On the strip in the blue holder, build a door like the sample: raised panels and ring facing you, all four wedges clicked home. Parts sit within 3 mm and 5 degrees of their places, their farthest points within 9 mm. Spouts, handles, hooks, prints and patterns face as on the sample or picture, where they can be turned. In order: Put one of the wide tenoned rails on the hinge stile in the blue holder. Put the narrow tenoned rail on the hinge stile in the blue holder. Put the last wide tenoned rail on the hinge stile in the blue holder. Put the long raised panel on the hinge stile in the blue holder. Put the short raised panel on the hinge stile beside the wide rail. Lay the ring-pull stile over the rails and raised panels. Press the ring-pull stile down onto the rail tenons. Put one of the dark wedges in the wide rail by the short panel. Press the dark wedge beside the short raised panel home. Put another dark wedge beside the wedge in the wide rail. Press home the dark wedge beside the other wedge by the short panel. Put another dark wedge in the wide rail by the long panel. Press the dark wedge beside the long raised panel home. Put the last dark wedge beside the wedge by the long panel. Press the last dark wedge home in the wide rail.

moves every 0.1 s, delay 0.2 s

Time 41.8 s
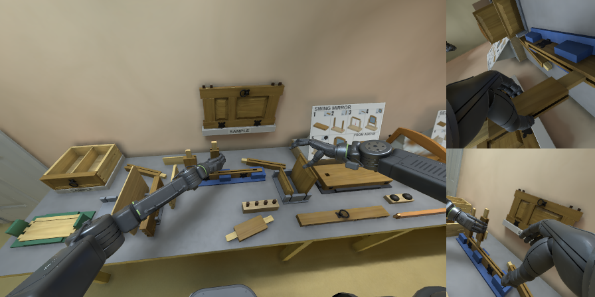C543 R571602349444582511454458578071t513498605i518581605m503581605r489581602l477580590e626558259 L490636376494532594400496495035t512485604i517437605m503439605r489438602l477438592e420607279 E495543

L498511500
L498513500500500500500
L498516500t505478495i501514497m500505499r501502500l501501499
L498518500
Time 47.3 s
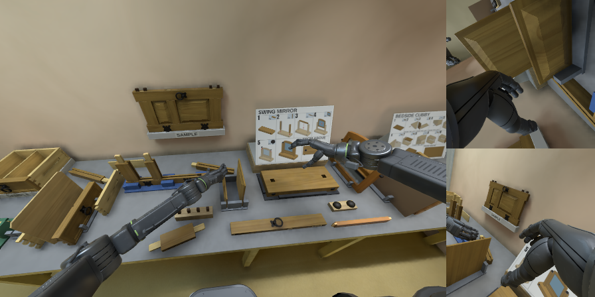C543 R570603349444582511454458578071t513498605i518581605m503581605r489581602l477580590e626558258 L490642365495531595400496496054t512494604i518427605m503428605r489427602l477426592e419615269 E495543

hold
hold
hold
hold
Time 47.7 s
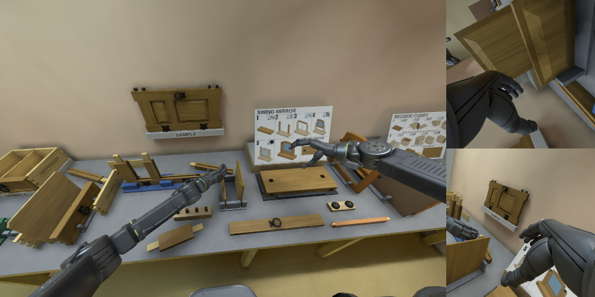C543 R571602349444582511453458578071t513498605i518581605m503581605r489581602l477580590e627558258 L491642365495531595400496496054t512494604i518427605m503428605r489427602l477426592e420615269 E495543

hold
hold
L494493496497495495500t500501500i500499500m500499500r500499500
L490486494494490490500t500507500i500494500m500493500r500493500l500494498
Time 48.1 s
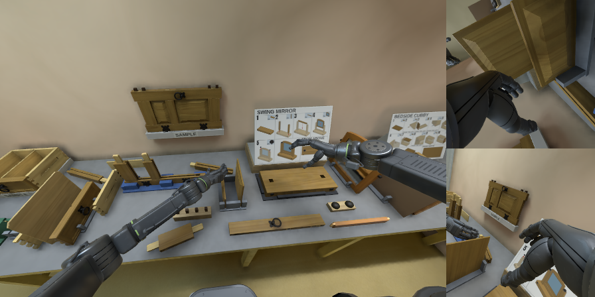C543 R571603349444582511454458578071t513498605i518581605m503581605r489581602l477580590e626558258 L491642365495531595400496496054t512494604i518427605m503428605r489427602l477426592e420615269 E495543

L486481492491487486500t500510500i500490500m500490500r500490500l500493497
L485480491491486485500i500492500l500493497
L484480491491486485500l499495498
L483480491491485484500
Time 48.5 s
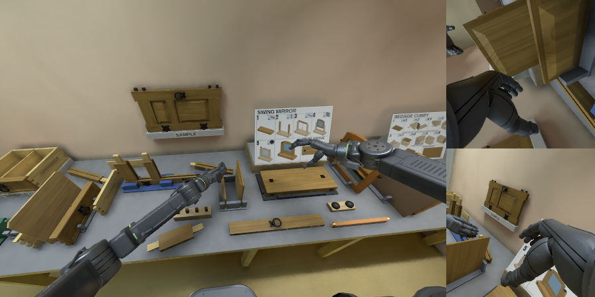C543 R571602349444582511454458578071t513498605i518581605m503581605r489581602l477580590e626558258 L488638363489539592401507485069t512502605i518419605m503420605r489419602l477421590e420617264 E495543

L483480492491485484500
L484480492491485485500
L484480492491485485500
L484480492490485485500
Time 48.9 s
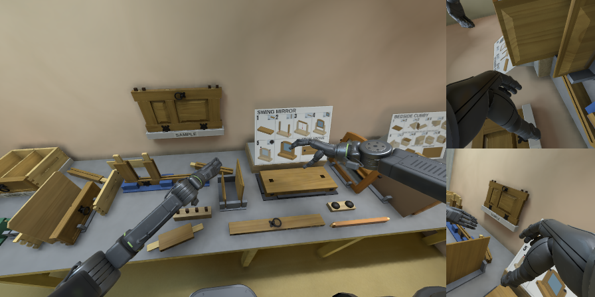C543 R571602349444582511454458578071t513498605i518581605m503581605r489581602l477580590e626558258 L483633360483550585407520469074t512504604i518417605m503418605r489417602l476417589e421620260 E495543

L483480492491485485500
L484480492491486485500
L483481491491486485500
L483482491491485484500
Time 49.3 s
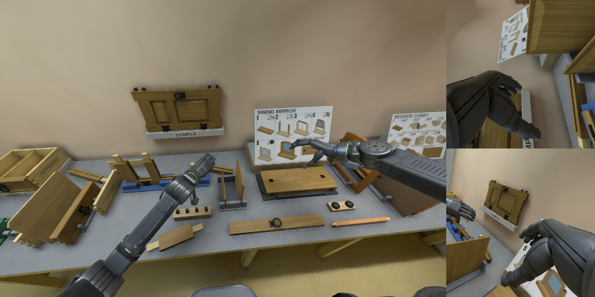C543 R571602349444582511454458578071t513498605i518581605m503581605r489581602l477580590e626558258 L477625357478564574420532449074t512504604i518417605m503418605r489417602l476417588e424623256 E495543

L483486489491485485500
L484490486490485485500
L484494483490486485500
L484499480490485485500
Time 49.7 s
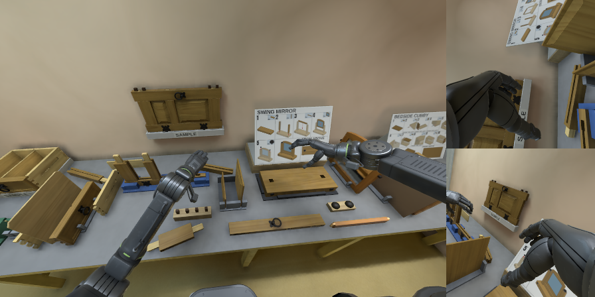C543 R571602349444582511454458578071t513498605i518581605m503581605r489581602l477580590e626558258 L471620354480575563437539433074t512504604i518417605m503418605r489417602l476417588e428625253 E495543

L484504478491485485500e506506483
L484510475491485485500e499505480
L485515471491486485500e499505475
L485519469490486485500e503507469
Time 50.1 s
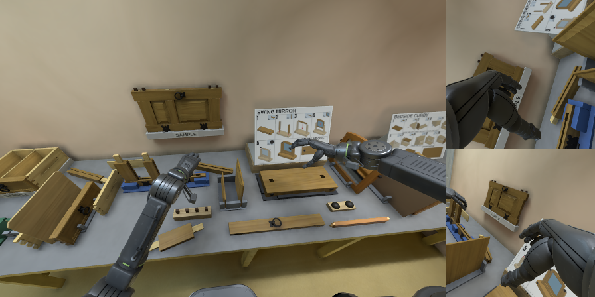C543 R571602349444582511454458578071t513498605i518581605m503581605r489581602l477580590e626558258 L467620348484584552455540420074t512504604i518417605m503418605r489417602l476417588e431627249 E495543

L485522467490485485500
L485524466490485485500
L485525465490485485500e502503461
L484526465491486485500e494500463
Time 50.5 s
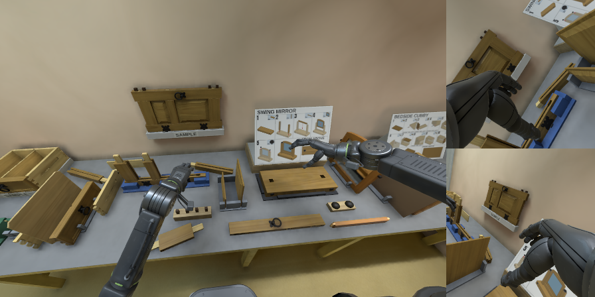C543 R571602349444582511454458578071t513498605i518581605m503581605r489581602l477580590e626558259 L462628336493592538479536409074t512504604i518417605m503418605r489417602l476417588e433630235 E495543

L484526464491486485500e494498462
L484526465490486485500
L485525465490485485500
L485526465490485485500
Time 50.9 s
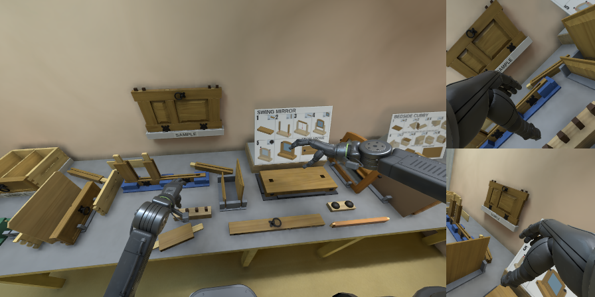C543 R571602349444582511454458578071t513498605i518581605m503581605r489581602l477580590e626558259 L458636326504596529498529404074t512504604i518417605m503418605r489417602l476417588e431630225 E495543

L485526464490486485500
L484527464490486485500e499490463
L484529465490486485500e491487465
L485531467491486486500e492487468
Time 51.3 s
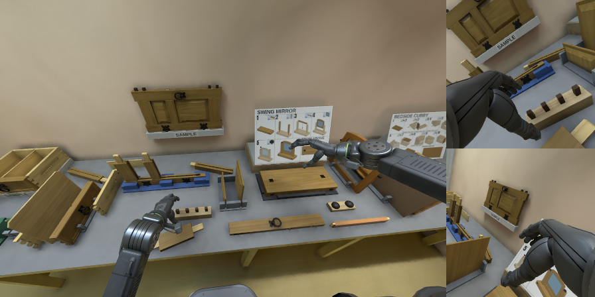C543 R571602349444582511454458578071t513498605i518581605m503581605r489581602l477580590e626558259 L453646312519596519522514403074t512504604i518417605m503418605r489417602l476417588e434627209 E495543

L489537476493490490500
L494540485
L497530493499498498500
hold
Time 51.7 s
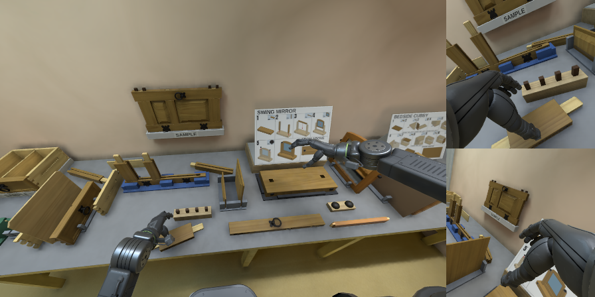C543 R571602350444582511454458578071t513498605i518581605m503581605r489581602l477580590e626558259 L449657302531594513536501407074t512504604i518417605m503418605r489417602l476417588e432624200 E495543

hold
hold
hold
L500510499
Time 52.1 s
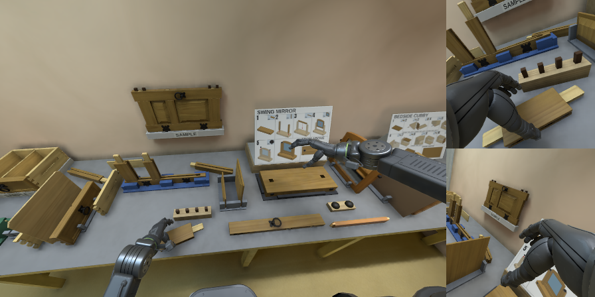C543 R571602350444582511454458578071t513498605i518581605m503581605r489581602l477580590e626558259 L449663301532594513537500407074t512504604i518417605m503418605r489417602l476417588e432623199 E495543

L500520499t500497500i500503500m500503500r500503500l500502501
L500526499t500497501i500502500m500501500r500504500l500503501
L499526499t501490501i500505501m500503500r500506500l501505502
L499520499t500496500i500503500m500504500r500504500l500503501
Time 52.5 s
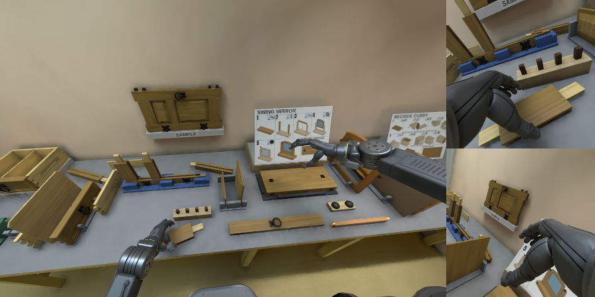C543 R571602350444582511454458578071t513498605i518581605m503581605r489581602l477580590e626558259 L449668301532594513537500407070t512502605i518420605m503419605r489419602l476419589e433624199 E495543

L499514499t500492499i500509500m500510500r500505500l500506502
Lt500493499i500509499m500511500r500505500l500508502
L499503499t500496500i500501500m500502500l500504501
Lt500486500i500504501m500501500r500503500
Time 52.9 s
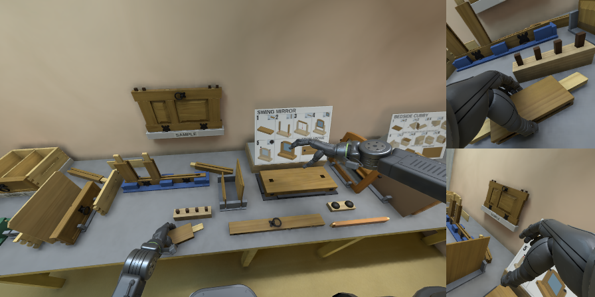C543 R571602350444582511454458578071t513498605i518581605m503581605r489581602l477580590e626558259 L449674301532594513537500407056t513495605i518427605m504427605r489426602l477425591e434624199 E495543

Lt501476498i500508500m500503499
Li500510500m500505500r500503500l500501500
Lt500476497i500512499m500508499r500504500l500502501
Li500513499
hold
L500493499l500501500
L500480499t500476496
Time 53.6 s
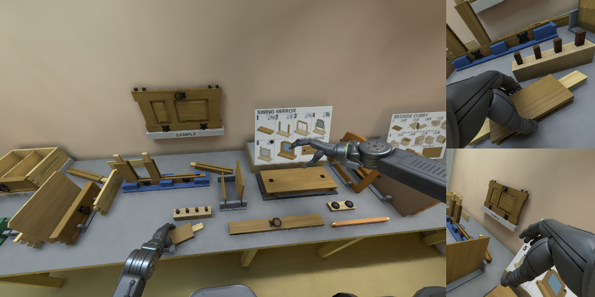C543 R571602350444582511454458578071t513498605i518581605m503581605r489581602l477580590e626558259 L449674301532594513537500407054t513494605i518427606m503427605r489427602l477426592e434624199 E495543

L500466503501501502500
L501456508503505505500
L504454514506509509500
L506456520508512512500
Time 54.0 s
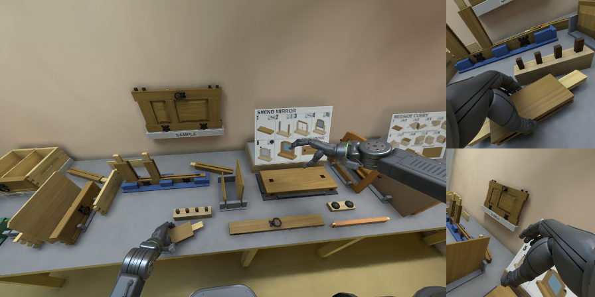C543 R571602350444582511454458578071t513498605i518581605m503581605r489581602l477580590e626558259 L449667302530594513537501407054t513494605i518427605m503427605r489427602l476426592e433624200 E495543

L507460523509514515500
L507462525510515516500
L507463525510515516500
L507463525510515515500
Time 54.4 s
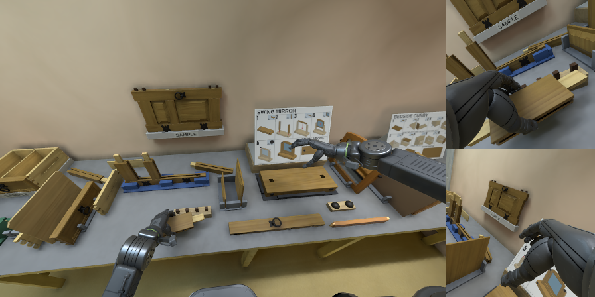C543 R571602350444582511454458578071t513498605i518581605m503581605r489581602l477580590e626558259 L451652309518597518522514403054t513494605i518427605m503427605r489427602l476426592e429626207 E495543

L506462524510515515500t499476496l501501500
L506463524510515516500
L507463524510515516500
L507463524510516516500
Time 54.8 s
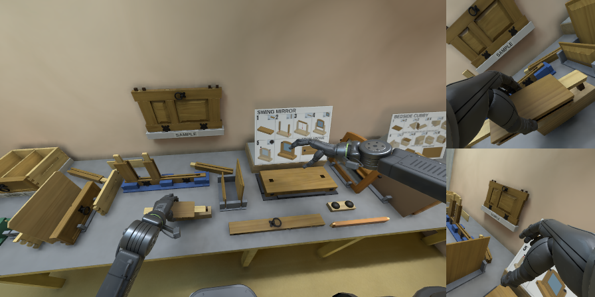C543 R571602349444582511454458578071t513498605i518581605m503581605r489581602l477580590e626558259 L453640318504596527501527404054t513494604i518427605m503427605r489427602l477427592e423627218 E495543

L507464524511516516500
L506466524511515516500
L506469524510515515500
L506473524510515515500
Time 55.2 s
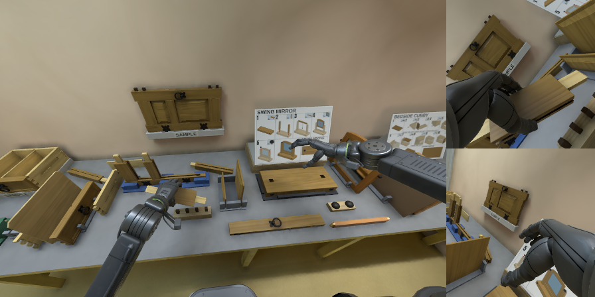C543 R571602349444582511454458578071t513498605i518581605m503581605r489581602l477580590e626558259 L455627327491592539477536410054t513494604i518427605m503427605r489427602l477426591e418625231 E495543

L506478524510515515500
L506484524510515516500
L506489524510516516500
L506495524510516516500
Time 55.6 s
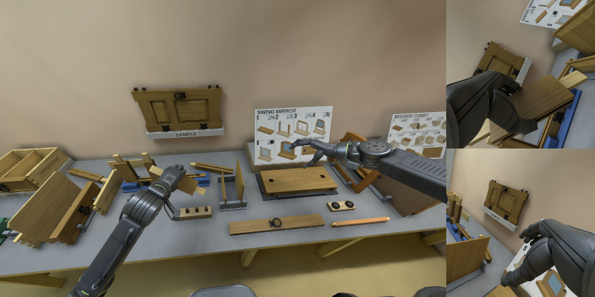C543 R571602349444582511454458578071t513498605i518581605m503581605r489581602l477580590e626558259 L457618336483584551455539420054t513494604i518427605m503427605r489427602l477426591e412622242 E495543

L506500524510516516500
L505504524511515515500t498476497r501504500l500501500
L505507524511515515500
L505508524510515515500
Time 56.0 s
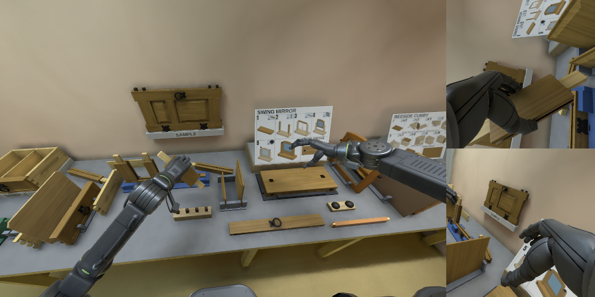C543 R571602349444582511454458578071t513498605i518581605m503581605r489581602l477580590e626558258 L459617344478575562436537433054t513494604i518427605m503427605r489427602l477426591e409618248 E495543

L505509524510515516500
L505509524510516516500
L505509524510516516500
L504509524510516516500
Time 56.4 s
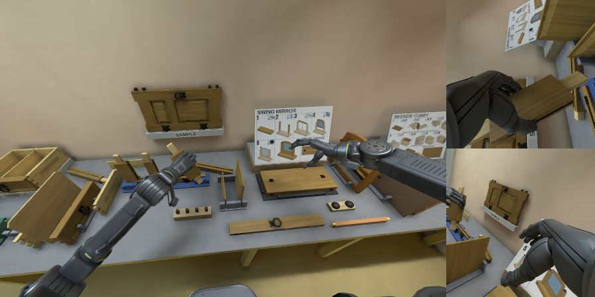C543 R571602349444582511454458578071t513498605i518581605m503581605r489581602l477580590e626558258 L461619353477563575419530450054t512494604i518428605m503427605r490427602l477427591e405614254 E495543

L504510524510515516500t500475497i499511500l499502501
L505509524510515515500
L505509524510515515500
L505509524510516516500l500501500
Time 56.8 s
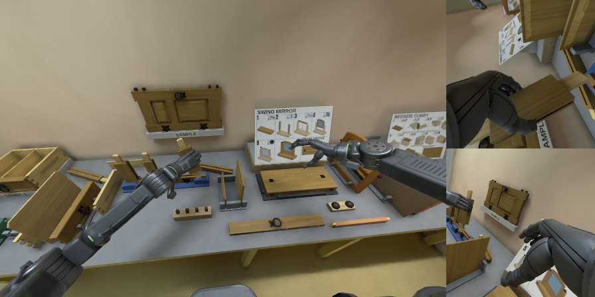C543 R571602349444582511454458578071t513498605i518581605m503581605r489581602l477580590e626558258 L463622362481549585407518469054t512494605i518427605m503427605r490427602l477427591e402608261 E495543

L503514520508513513500
L501522512505508508500
L500523504
L499516499
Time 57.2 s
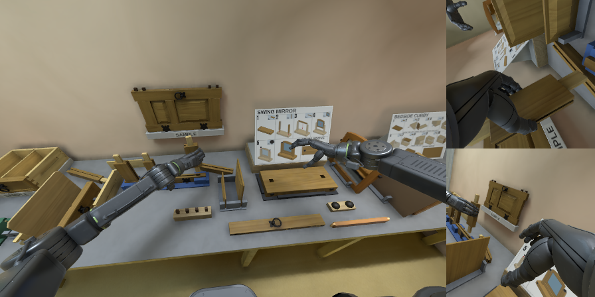C543 R571602349444582511454458578071t513498605i518581605m503581605r489581602l477580590e626558258 L465625371489536593401503487054t512494605i517427606m503427605r490427602l476427592e401601270 E495543

L499507498
hold
hold
hold
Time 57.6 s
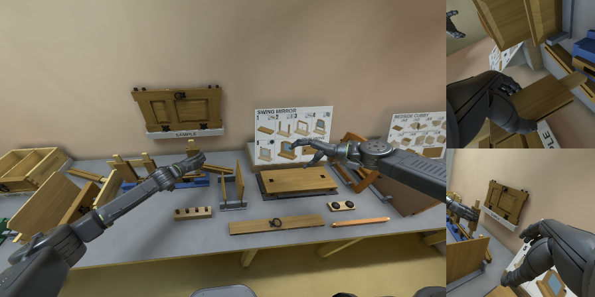C543 R571602349444582511454458578071t513498605i518581605m503581605r489581602l477580590e626558258 L465631372491534594400500490054t512494605i517427606m503427605r490427602l476427591e403601271 E495543

L500503497501500501500
L500507496502499501500
L500508496502499501500
L499507497
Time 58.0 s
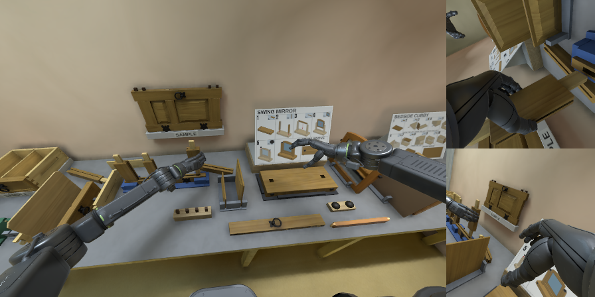C543 R571602349444582511454458578071t513498605i518581605m503581605r489581602l477580590e626558258 L465632372490533594401499490054t512494605i517427606m503427605r490427602l476427591e403603270 E495543

L499506498
L499506498
L499506498
L498506499
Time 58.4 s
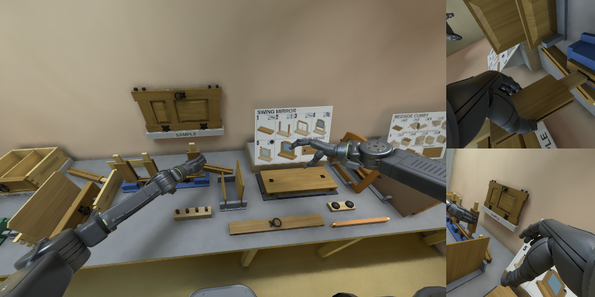C543 R571602349444582511454458578071t513498605i518581605m503581605r489581602l477580590e626558258 L465635371490532594401499489054t512494605i517427606m503427605r490427602l476427591e405605269 E495543

L498506499
hold
Lt503475496m501507499r500504500l502501500
hold
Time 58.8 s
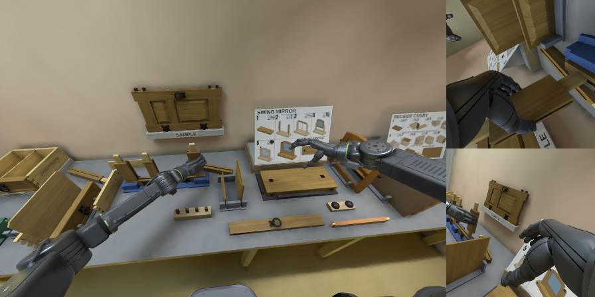C543 R571602349444582511454458578071t513498605i518581605m503581605r489581602l477580590e626558259 L465636372490532594401499489054t510494605i516427606m503427605r490427602l476426591e405606269 E495543

hold
Lt505475497r500504500l500502500
L499505499t505470495i501515499m501509499
L498507499t506468494l499502501
L498510499500499500500i501516499r500505500l499503501
L498513500
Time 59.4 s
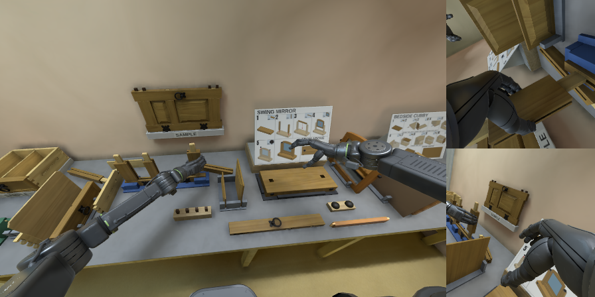C543 R571602349444582511454458578071t513498605i518581605m503581605r489581602l477580590e626558259 L465636372490531594401499489054t510494604i516427606m503427605r489427602l476427591e405606269 E495543

L498515500499499500500t507468494l500502500
L498516500
L498517500
L499518499t510470495i501515499l501503501
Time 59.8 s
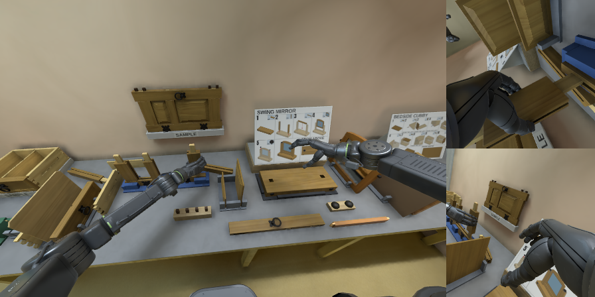C543 R571602350444582511454458578071t513498605i518581605m503581605r489581602l477580590e626558259 L465639372489531594401500489053t508493604i516427606m503427605r488427602l475427591e407607269 E495543

L499519499
L498518499t512471495i501514499m501508499
L498518499l501502500
L498518499
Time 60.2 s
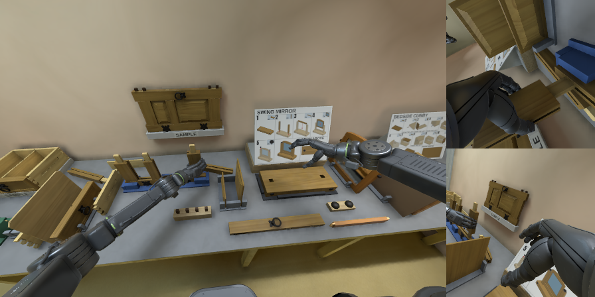C543 R571602350444582511454458578071t513498605i518581605m503581605r489581602l477580590e626558259 L465643372489531594401500489053t509493604i516428606m503427605r488427602l475427592e409609268 E495543

L499518499t509472495i501513499
L499518499
L499515499t509473496m500507500
L498512499i501512499
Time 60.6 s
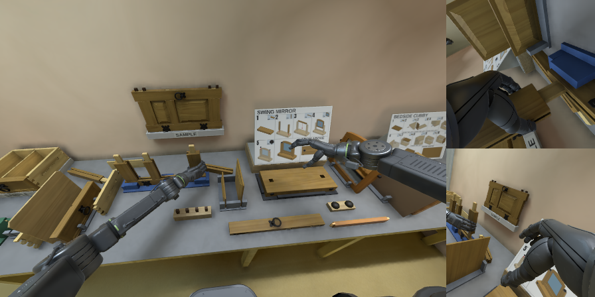C543 R571602350444582511454458578071t513498605i518581605m503581605r489581602l477580590e626558259 L465647372489531594401499489053t511493604i516428605m503427605r488428602l476427591e410610268 E495543

hold
Lt510475496r500503500
Lt510475497i501511500l500502501
Lt510476497m501506499
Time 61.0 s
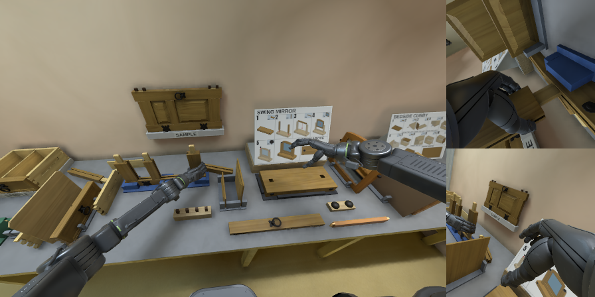C543 R571602350444582511454458578071t513498605i518581605m503581605r489581602l477580590e626558259 L465649373489531594401499489053t511493604i516427605m503427606r488427602l476427591e411611268 E495543

L499505499
L500503501498500500500t509472495i501513499m501507499r501504500l500501500
L500501503497501500500t507477497i501511499m500506499r501503500
L500500503497501500500t502492500i500503500m500502500r500501500
L499499502t499500500i500499500m500499500r500499500l500500501
L499498500t499501500i500498500m500498500r499498500l500499500
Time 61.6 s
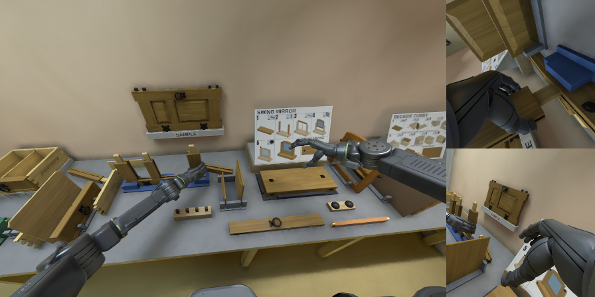C543 R571602350444582511454458578071t513498605i518581605m503581605r489581602l477580590e626558259 L465648373490533594401499490053t513494604i517428605m503428605r488428602l475427591e411609270 E495543

Lt499501500i500498500m500498500r500497500
Lt500502500i500497500m500497500r500497500l500497500
Lt500506500i500494500m500494500r500494500l500494498
Lt501508500i500494500m500494500r501493500l501494498
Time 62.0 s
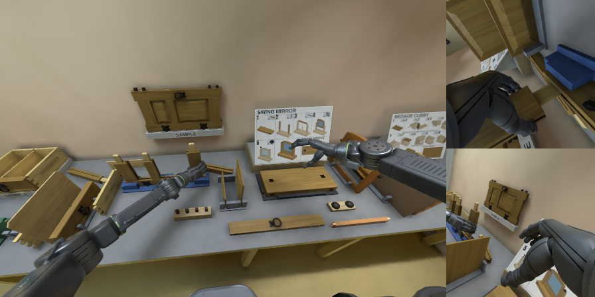C543 R571602349444582511454458578071t513498605i518581605m503581605r489581602l477580590e626558258 L465648373490534594401499490058t512496604i517425605m503425605r488425602l475426591e410608269 E495543

Lt501505500i501496500r501495500
Lm501498500
Ll501500500
Ll501500500
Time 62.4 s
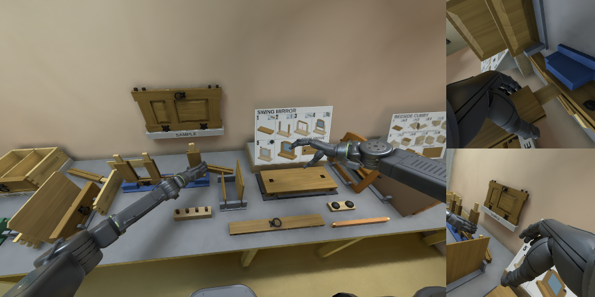C543 R571602349444582511454458578071t513498605i518581605m503581605r489581602l477580590e626558258 L465648373490534594401499490071t512503604i517419605m503419605r489419602l477420590e410608269 E495543

hold
L499488500498500500500l500499500
L498466500495500499500
L498446501492501498500l500499499
L497436500490501497500
L497434500488501496500t500494500i500505500m500505500r501505500l500504502
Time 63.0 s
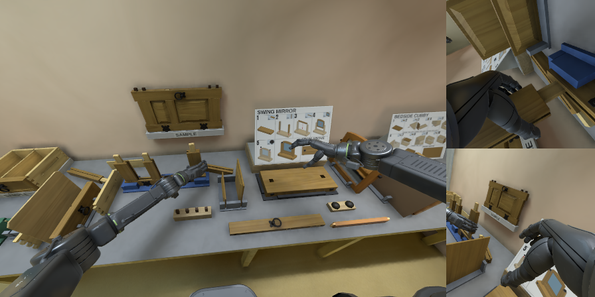C543 R571602349444582511454458578071t513498605i518581605m503581605r489581602l477580590e626558258 L465642373490537592401499490071t513503604i517419605m504419605r489419602l477419589e405602272 E495543

L496437500487500496500t500488500i500511500m500511500r501510500l499502501
L497449500485500496500t500488500i500512500m500512500r500511500l499500500
L498468500482501495500t500489500i500511500m500512500r500511500
L499484500479501494500t499500500i500500499m500508500r500508500l500501500e501443522
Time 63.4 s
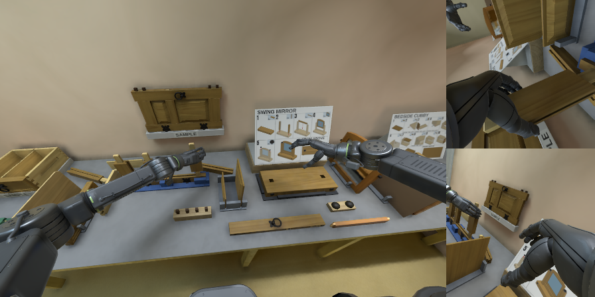C543 R571602349444582511454458578071t513498605i518581605m503581605r489581602l477580590e627558258 L465621373493549587400502491057t513496605i517426605m504426605r490425602l477422591e396581280 E495543

L497494501477501494500t500488499i500505499m500503499r500506500e506450519
L496496502477500494500t502476495i500512498m500505498r500505500l500501501e510464517
L497496502478500493500t500497500i500505501m500504500r500504500l500504500e511482513
L499497500482500494500t500501501i500504501l500509500e508496507
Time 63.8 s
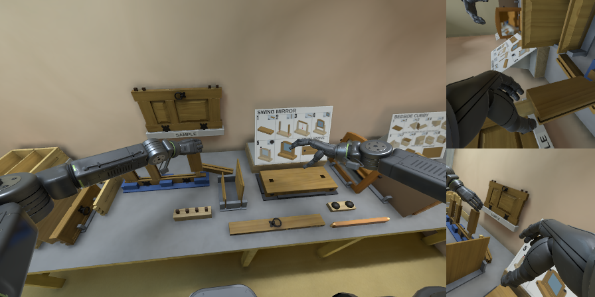C543 R571603349444582511454458578071t513498605i518581605m503581605r489581602l477580590e626558258 L464616373497569572401506491040t512487604i518432605m504435605r490435602l477425592e397564287 E495543

L501498498488501495500t500497500i500502500m500501500l500511500
Lt501481495i500510498m500504499
Lt500501500i500501500m499500500
Lt499508501i500498501m500500501
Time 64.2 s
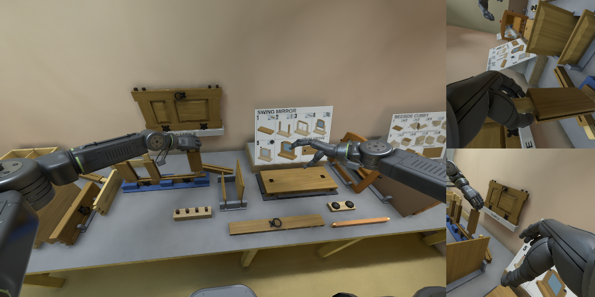C543 R571602349444582511454458578071t513498605i518581605m503581605r489581602l477580590e626558258 L464616374502581559401510490029t513481604i518439605m504439605r490438602l477434592e399563288 E495543

Lt499510502i500498501m500499501
Lt500505501
Lt500501500
hold
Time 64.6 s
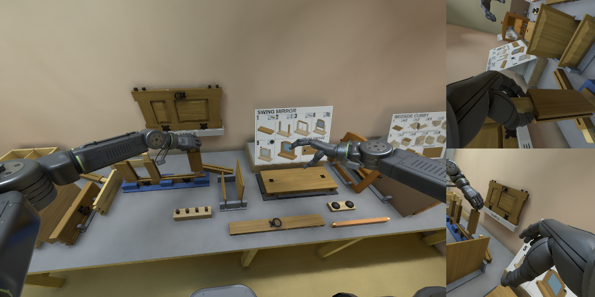C543 R571602349444582511454458578071t513498605i518581605m503581605r489581602l477580590e626558258 L464616373503582557401511490029t512481604i518440605m503440605r490439602l477437592e399564288 E495543

hold
L501503498501500501500
L502507498501500502500
L502509498
L501510498
L500512498
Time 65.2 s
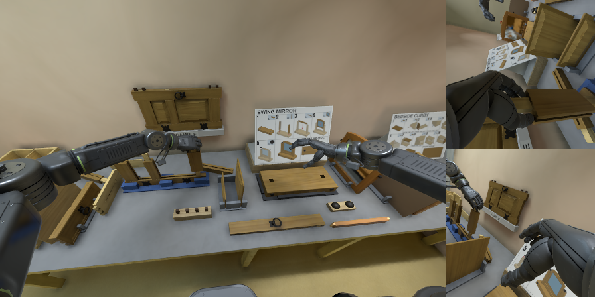C543 R571602349444582511454458578071t513498605i518581605m503581605r489581602l477580590e627558258 L465617373502582558401510490030t512482604i517439606m503439605r490439602l477437592e399564289 E495543

L498514499i501501500
L498516500t502501501
L497518500
L497519500t504502501i503504499
